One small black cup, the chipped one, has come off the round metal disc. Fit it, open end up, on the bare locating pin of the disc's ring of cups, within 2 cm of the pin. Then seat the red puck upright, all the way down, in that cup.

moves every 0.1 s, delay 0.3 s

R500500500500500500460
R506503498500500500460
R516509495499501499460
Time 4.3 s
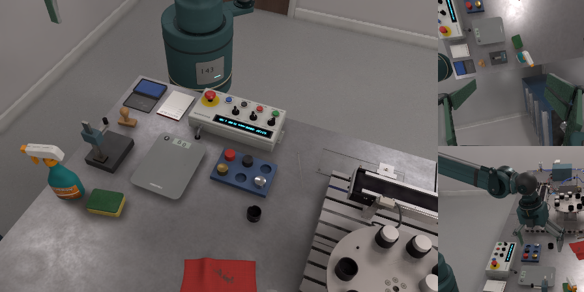C551 R388618428503599486445490417164e475506567

R527516491499503499500
R536522487498503498460
R542525485498504497460
R543525485498504496460
R545525484497504495464
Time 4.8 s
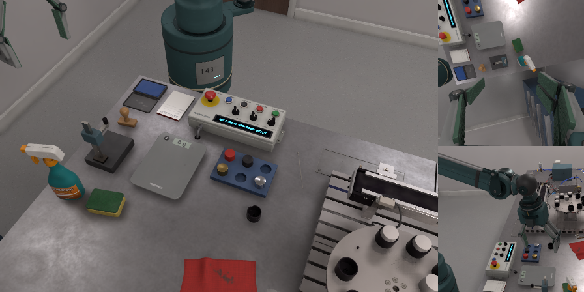C551 R397623425503599485442490419125e476506567

R544525484496505495500
R545525485496505495500
R544526484497505495500
R544525484497506494500
R544525484496506494500
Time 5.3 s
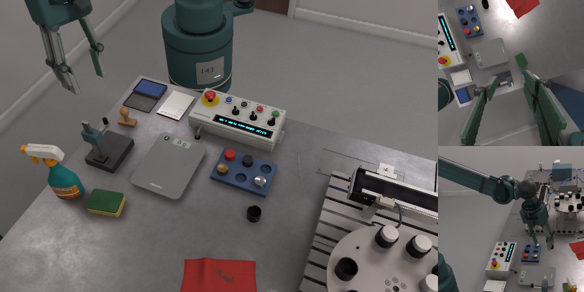C551 R421637416507598481435490425070e476506568

R544525485496506494500
R545526484496506494500
R544525484496506494500
R544525484496506494500
R544526484496506494500
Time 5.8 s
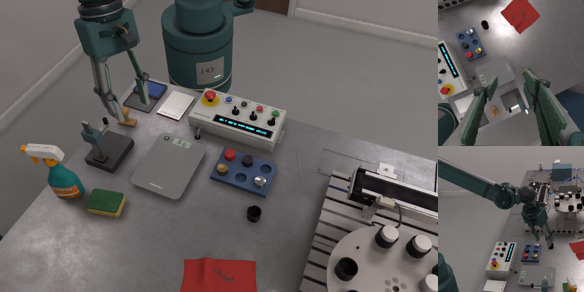C551 R445652408511596474426491434070e476506564

R545526484497505494500
R544525484497505495500
R544525483496506495500
R545525485497506494500
R544525484497505494500
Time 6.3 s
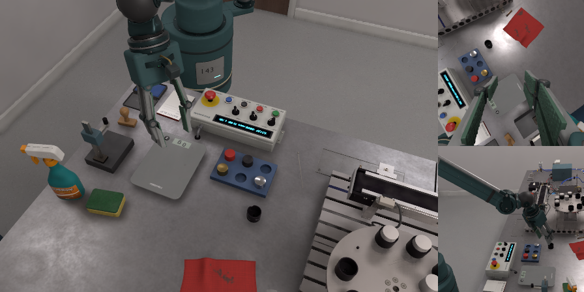C551 R470666399515593467418493443070e475507554

R544525484497504495500
R544526484497504496500
R543527484498504496500
R542529484498504496500
R540532484498503496500
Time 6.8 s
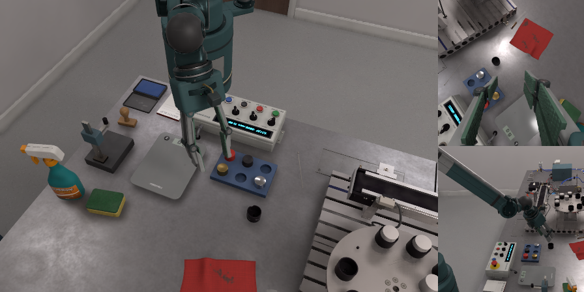C551 R492679392517590460412496452070e478510538

R537535483499502496500
R528535485500501497500
R519533488
R510524492
R505515495
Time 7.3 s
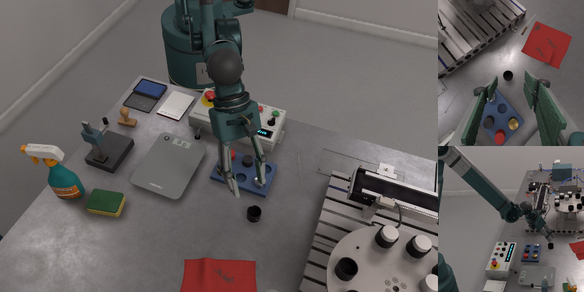C551 R517699382519587455408499460070e486517517

R501507499
R500503499
hold
hold
R500501499
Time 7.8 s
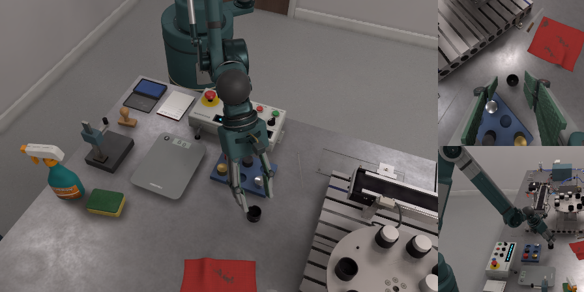C551 R521708379520587455409500459070e490523503

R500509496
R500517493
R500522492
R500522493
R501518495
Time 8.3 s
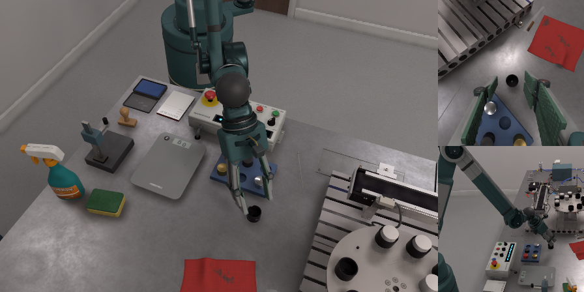C551 R521711378520587455409500459070e490524501

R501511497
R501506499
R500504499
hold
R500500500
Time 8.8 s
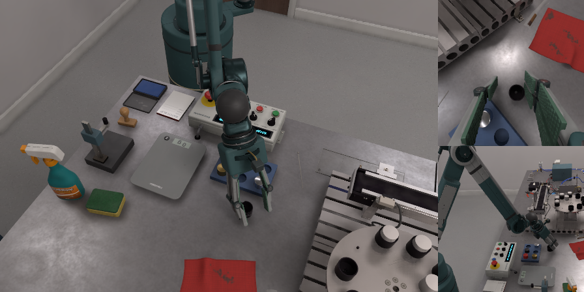C551 R521720375520587455409500459070e492530491

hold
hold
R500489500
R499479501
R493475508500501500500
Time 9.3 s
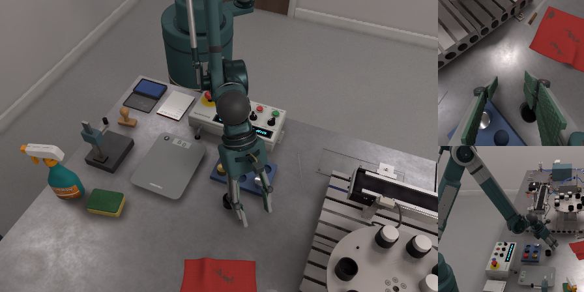C551 R521721375520587455409500459070e492531490

R487478514499503500500
R483486519
R484496518499502500500
R488500512
R494500507
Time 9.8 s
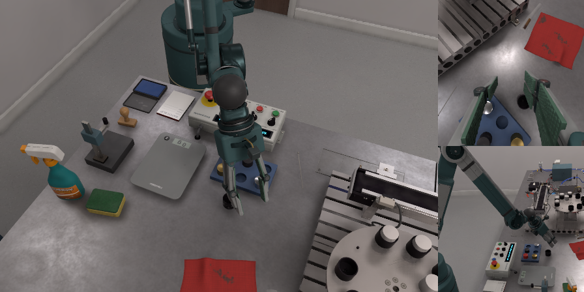C551 R518711378519587455408500461070e489524500

R497501503
R499500502
hold
R500500500
hold
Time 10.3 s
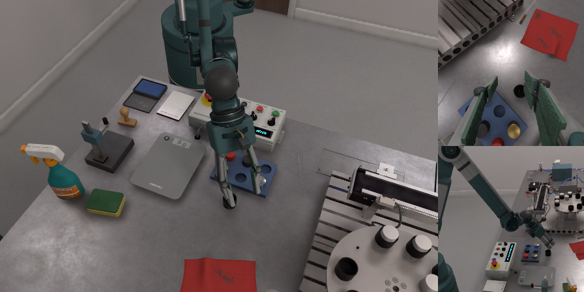C551 R513710384519587454407500463070e487522504

hold
R492500504500501500500
R483500507500503500500
R480499509500503500500
R483500507500502500500
R488500505500502500500
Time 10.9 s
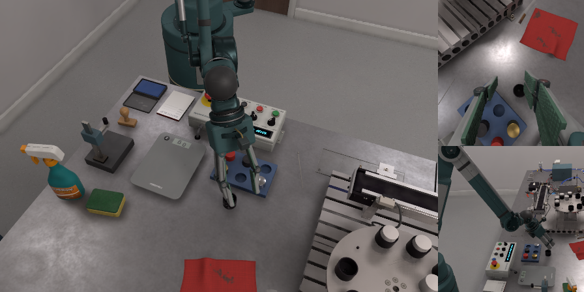C551 R511710385518587454407500463070e486522505

R494501502
hold
R499500500
hold
hold
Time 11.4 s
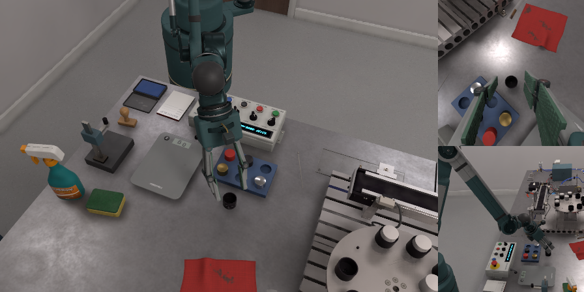C551 R503710388517587453406501467070e483521507

hold
R500508498
R501516496
R502520495
R502518497
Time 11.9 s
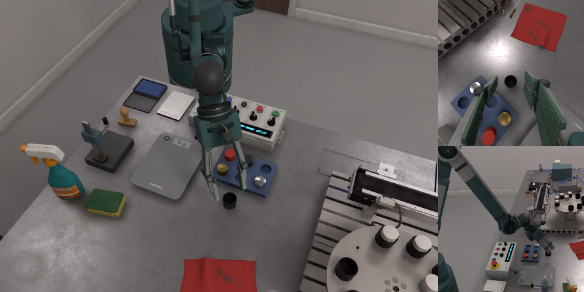C551 R503710388516587453406500467070e483521507

R501514497
R500508498
R500505499
R500503499
hold
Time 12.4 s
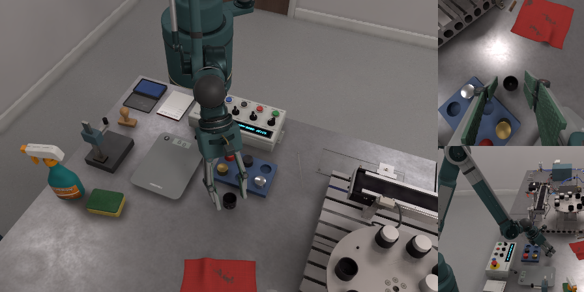C551 R504720386517586453406500467070e485526496

R500500500
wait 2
R500500500500500500460
R500500500500500500460
R500500500500500500460
hold
R500500500500500500460
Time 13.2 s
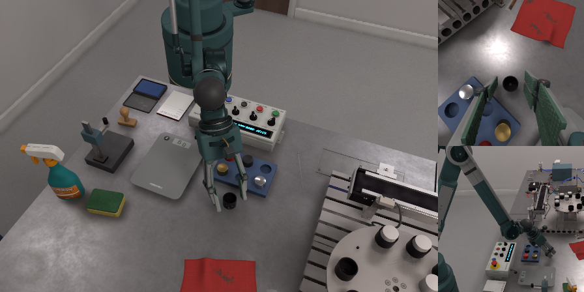C551 R504721386516587453406500467070e485527495

R500500500500500500460
hold
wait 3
R501489500
R502477499
R505465497500499500500
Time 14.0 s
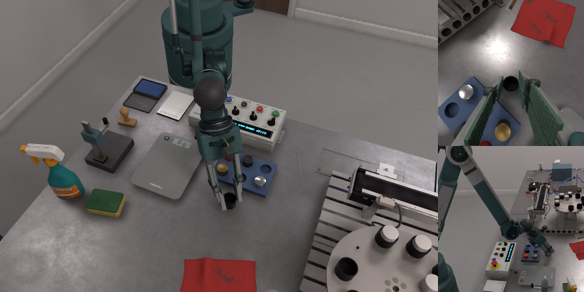C551 R504721386516587453406500467040e485527495

R511458492499497500500
R517455489499496500500
R522457485498496499500
R524458483497496499500
R525458483497495499500
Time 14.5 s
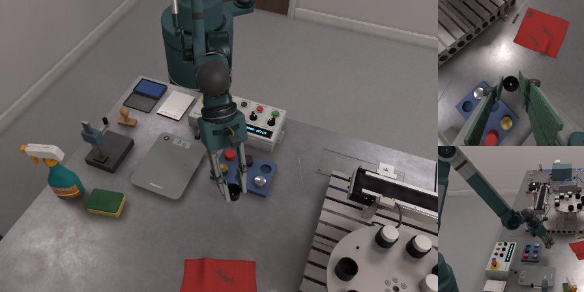C551 R507704383517588456407500464040e484520508

R527460482497495498500
R528461481498495498500
R531465479498495498500
R534469476498495498500
R538475474498495499500
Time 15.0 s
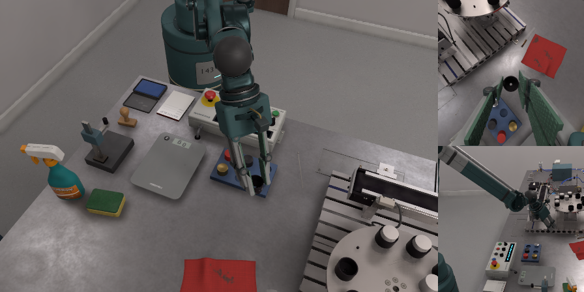C551 R521681374520588457410500457040e486514523

R540480473498495499500
R542486471498496498500
R542490471498496498500
R543495471498497498500
R542498472
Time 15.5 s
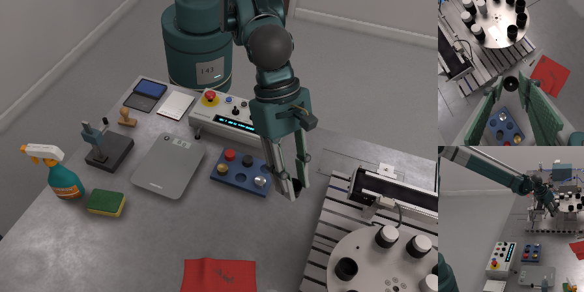C551 R541666361524588459414499449040e490515522

R536500475499499499500
R528501481
R518501488
R510501494
R504501497
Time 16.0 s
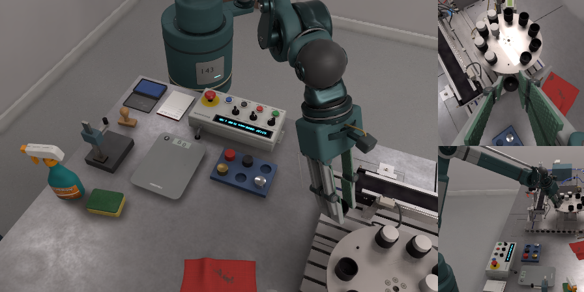C551 R560664348525588460416499446040e498521510

R502500498499500499500
R501500499
hold
hold
hold
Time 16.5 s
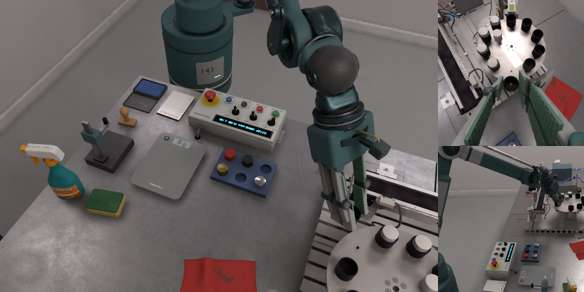C551 R566664344526587459416500446040e500523507

hold
R504504493
R509508485
R512510480
R511510480
R509513483
R507516488
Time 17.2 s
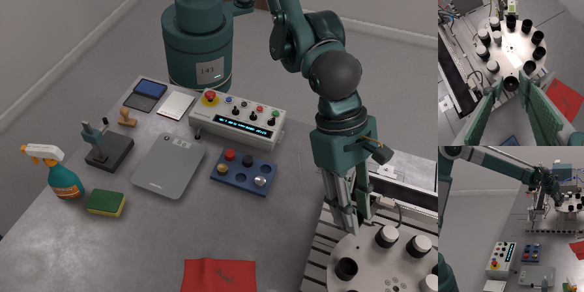C551 R567666342527587458416500446040e502525503

R504514494
R502512498
R501509500
R500507500
R500504500
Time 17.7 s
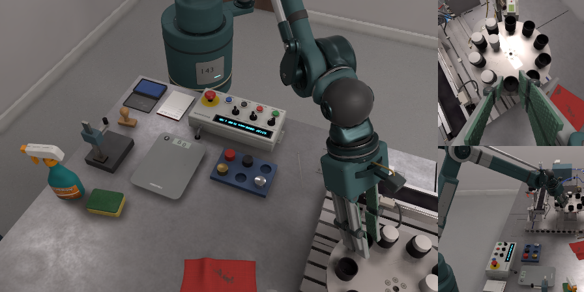C551 R572673333527587459416500446040e505530494

R500503500
hold
hold
R500500500
hold
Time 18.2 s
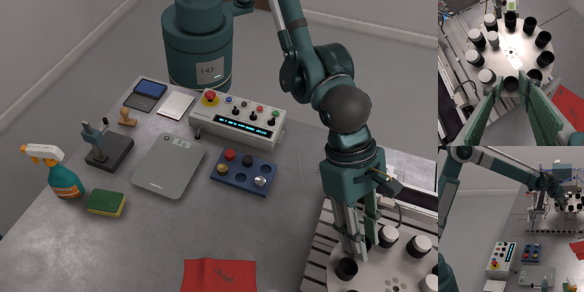C551 R573677333527587458416500446040e506532493

hold
hold
R500500500500500500510
R500500500500500500508
hold
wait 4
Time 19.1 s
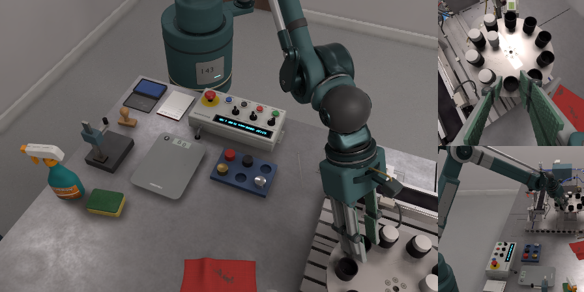C551 R573677333527587458416500446050e506532493

hold
R498489503
R495478507
R488471517
R482473526
R474482536500501500500
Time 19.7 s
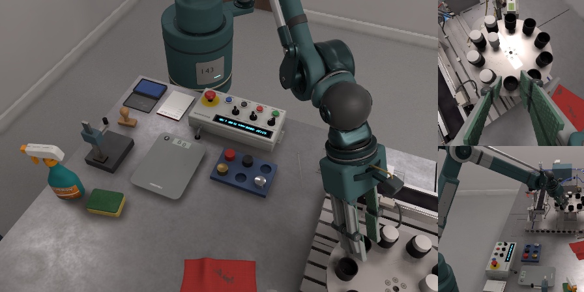C551 R572673334527587458416500446048e506531494

R469496541501502500500
R468505543501503500500
R468509543501503501500
R469513542502503501500
R469515542503503501500
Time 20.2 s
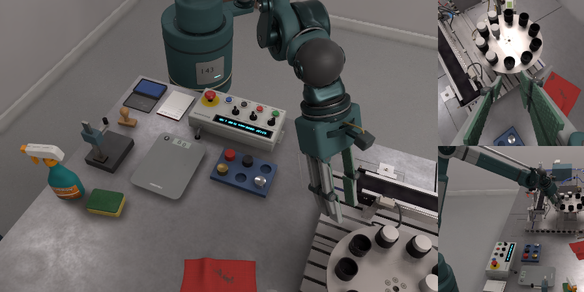C551 R561664349526587458415500447048e498520511

R469518542503503502500
R470519541503503502500
R470520541502504501500
R470521541502504501500
R470521541503503502500
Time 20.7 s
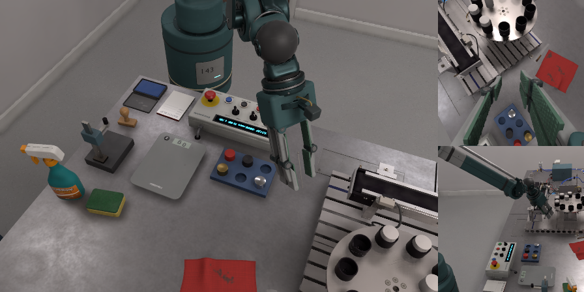C551 R542672375523587457412500453048e491513526

R470521540503503502500
R470521540503504502500
R470521541503503502500
R470521540503503502500
R470521540503503502500
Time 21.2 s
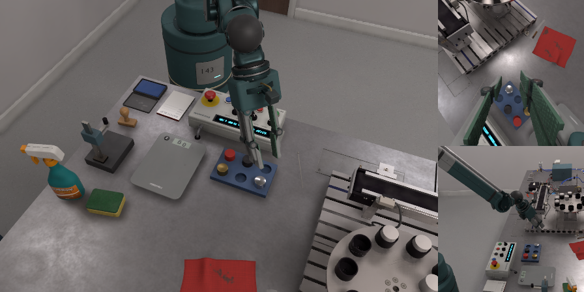C551 R525683397520588457409501459048e486510537

R471524539503502502500
R472527537
R479529528502501501500
R487529519
R493522509
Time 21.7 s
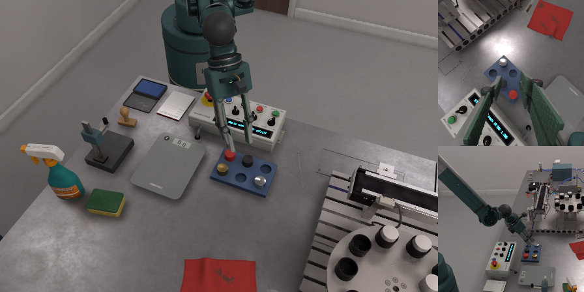C551 R509696419518589457407500463048e482509542

R497512503
R499506500
R500503500
hold
hold
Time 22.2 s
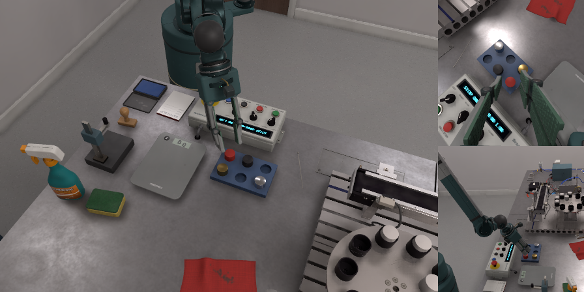C551 R504707426517589457407500463048e482511532

R501510498
R502520496
R503520495
R502513498
R501508499
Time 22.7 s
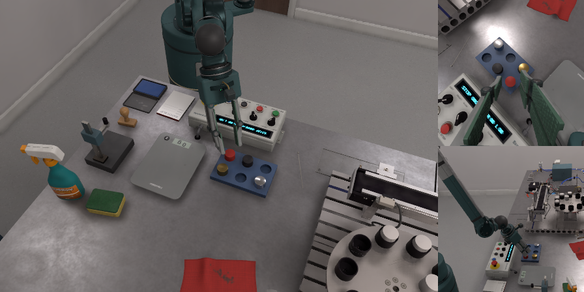C551 R504710426517589458407500463048e483512528

R500505499
hold
hold
hold
R500500500500500500460
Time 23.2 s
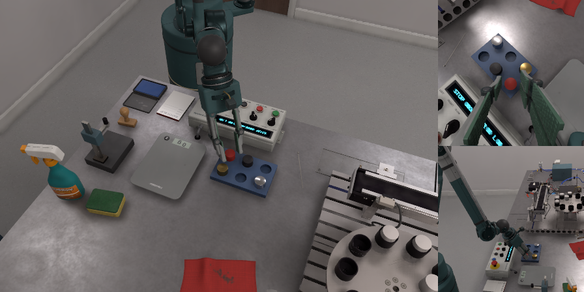C551 R505716425517589458407500463048e485516517

R500500500500500500460
R500500500500500500460
R500500500500500500460
R500500500500500500467
hold
hold
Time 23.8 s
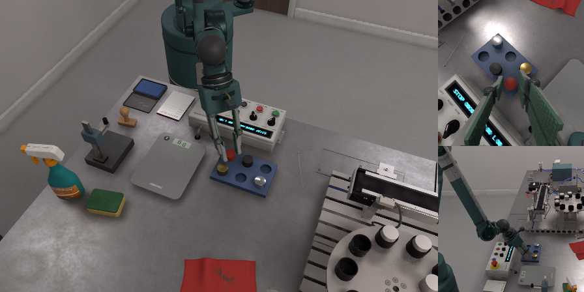C551 R505716424517589458407500463039e485516517

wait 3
R500487500
R501474499
R507464492
R514460481498499500500
R520461472498498500500
R525467465497498499500
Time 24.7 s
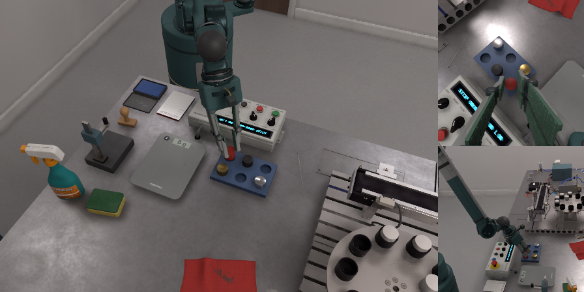C551 R505710425516590460407500463032e484513526

R528470461498497498500
R528469462498497498500
R528469461497497498500
R528469462497497499500
R527470462497496499500
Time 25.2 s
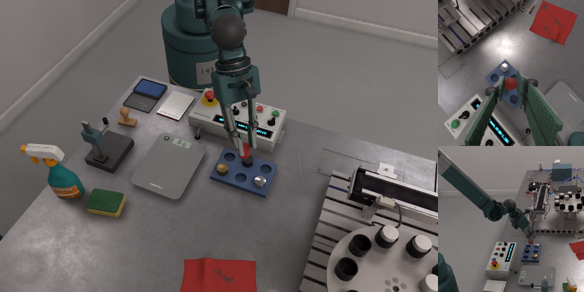C551 R516690409516591461408500460032e484509540

R528470461498496498500
R528471460498497498500
R529473460498496498500
R530476459497496499500
R530479457497497499500
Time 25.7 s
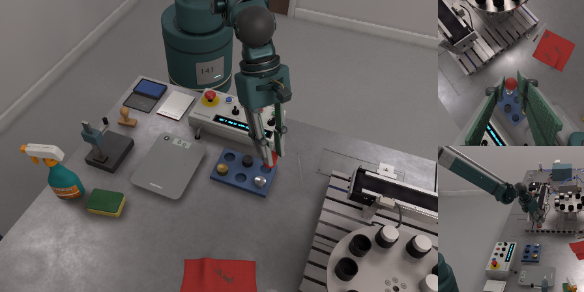C551 R531673389519591462411500455032e486510538

R532483456498497498500
R532486456498497498500
R533492455498497499500
R533497454498498499500
R533501453
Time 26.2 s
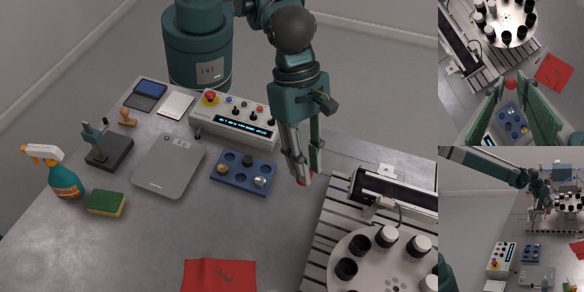C551 R548660366522591464414500449032e492514526

R532502455
R529507460497499499500
R523511468
R514512480
R506511491
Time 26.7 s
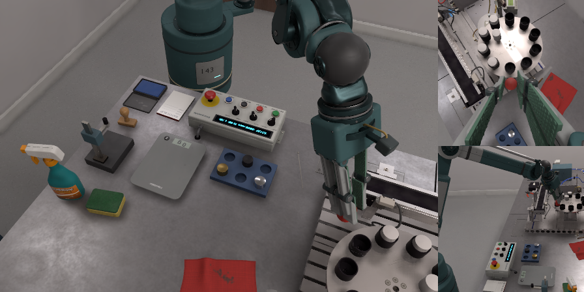C551 R564658344523591465416500446032e501523505

R502507498
R500505500
R500502500
hold
hold
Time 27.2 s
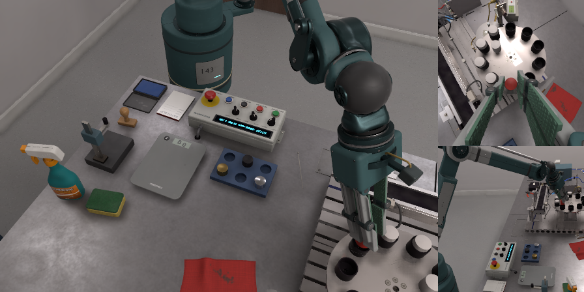C551 R573664333524589462416500446032e505529497

hold
hold
R500502500
R500504500
R500504500
R500504500
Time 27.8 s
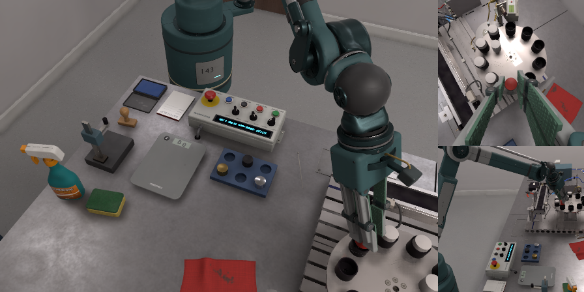C551 R573664333524590462416500446032e505529496

R500505500
R500505500
R500505500
R500505500
R500505500
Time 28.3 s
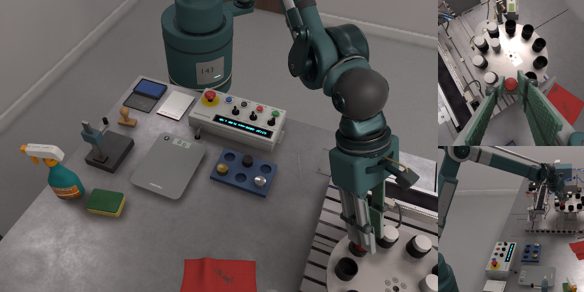C551 R573667333524589462416500446032e505530496

R500505500
R500505500
R500505500
R500505500
R500505500
